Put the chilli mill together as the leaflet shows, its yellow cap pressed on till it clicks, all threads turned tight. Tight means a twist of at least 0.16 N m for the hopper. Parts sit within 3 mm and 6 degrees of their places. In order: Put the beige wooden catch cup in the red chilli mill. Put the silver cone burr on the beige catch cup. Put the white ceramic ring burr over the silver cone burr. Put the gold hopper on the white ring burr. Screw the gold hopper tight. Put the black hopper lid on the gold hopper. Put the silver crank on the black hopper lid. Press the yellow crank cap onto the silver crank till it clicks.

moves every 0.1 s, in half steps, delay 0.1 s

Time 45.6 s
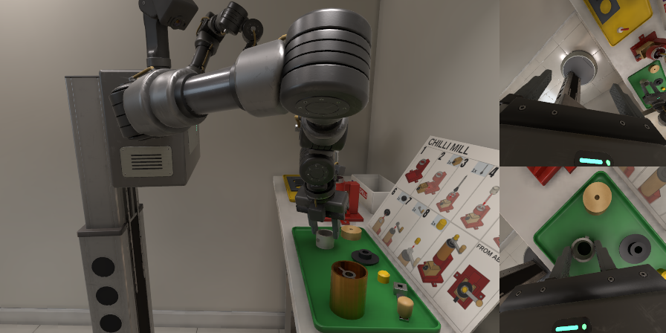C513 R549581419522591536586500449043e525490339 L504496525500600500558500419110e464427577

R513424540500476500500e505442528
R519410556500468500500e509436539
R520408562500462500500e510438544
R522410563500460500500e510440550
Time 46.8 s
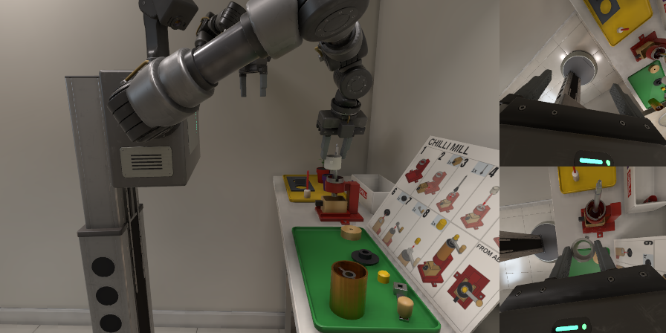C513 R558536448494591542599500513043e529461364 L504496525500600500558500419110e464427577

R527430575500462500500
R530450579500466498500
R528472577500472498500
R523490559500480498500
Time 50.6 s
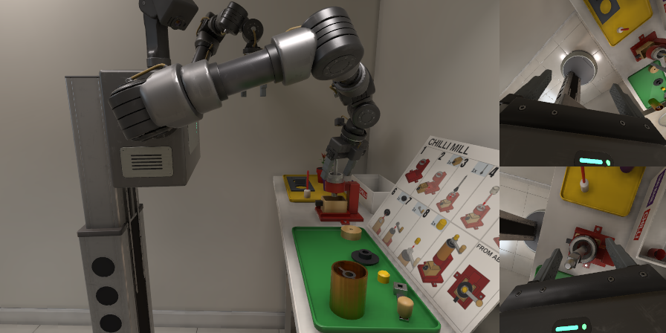C513 R567557470481591537589500546082e540474396 L504496525500600500558500419110e464427577

R503492497
R504480491
R502474466499500498500
R492480430495502497500
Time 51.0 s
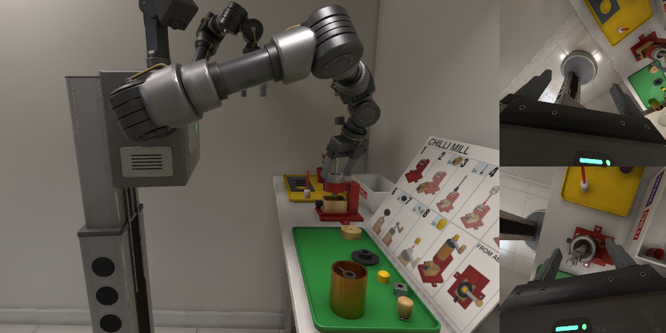C513 R567556470481591537589500546082e539473395 L504496525500600500558500419110e464427577

R484492399491504496500e480464421
R477500383489506495500
R474506380489506495500
R473510382487504495500
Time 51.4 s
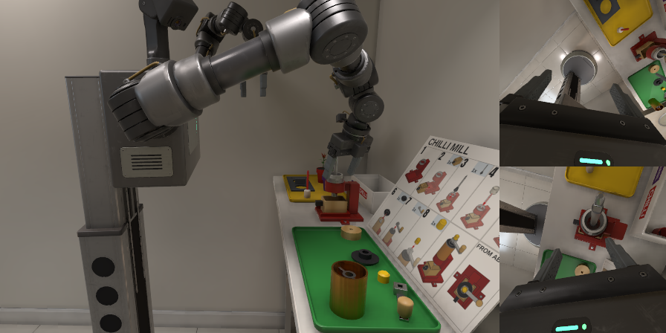C513 R565553453484593533590500544082e536467382 L504496525500600500558500419110e464427577

R474512380487504495500
R473512382485506494500
R474510380485506494500e469500416
R474510380485506494500
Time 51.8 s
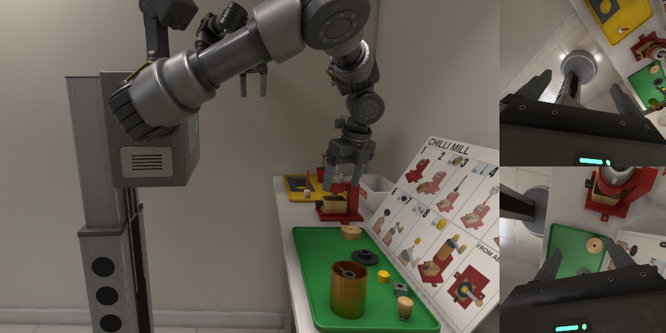C513 R560555434488595527591499541082e530464366 L504496525500600500558500419110e464427577

R474512380487506495500e465514415
R474512380485506494500e462516419
R474512380484506496500e460520420
R476510381484506496500e457526422
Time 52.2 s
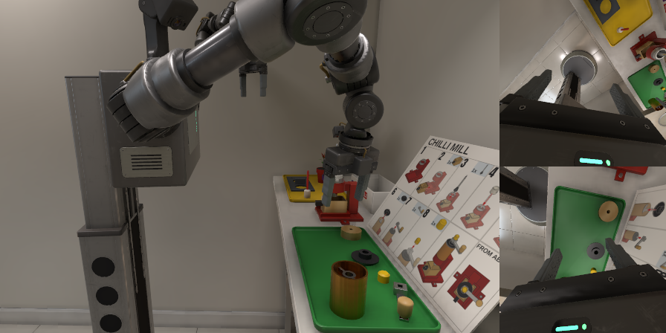C513 R555557411493598519593499537082e523466349 L504496525500600500558500419110e464427577

R476512381484506496500
R474512380485506494500
R473512382487506495500
R473512382486504497500
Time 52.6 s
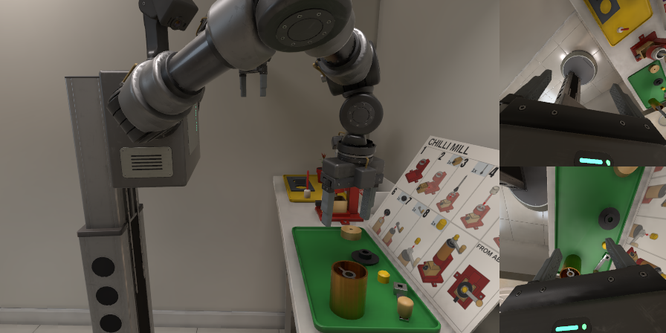C513 R550560386497600508594500533082e514470335 L504496525500600500558500419110e463427577

R476512395488504497500
R480512413490504498500
R486510441
R492512467
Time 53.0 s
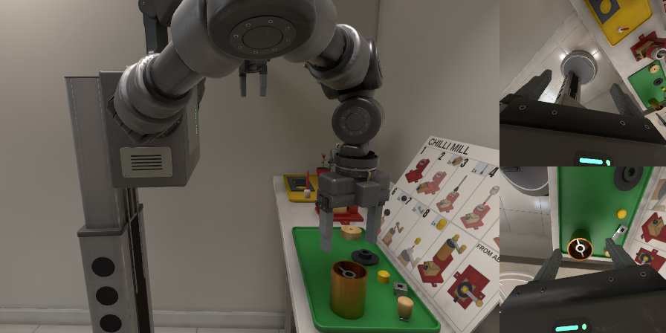C513 R545562367500600502595500531082e504474324 L504496524500600500558500419110e463427577

R497510487498500500500
hold
R502502500
hold
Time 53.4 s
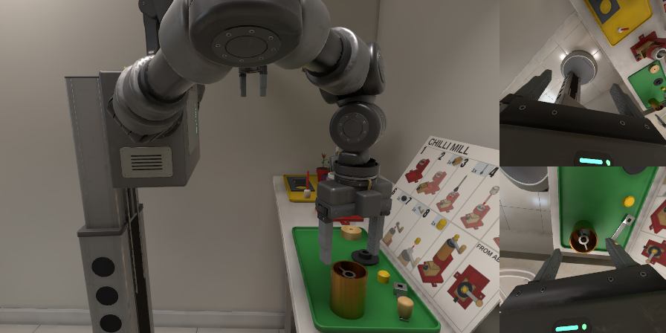C513 R544564361500600500595500530082e502476321 L504496524500600500558500419110e463427577

hold
R501514502
R501530502e513506507
R501550502
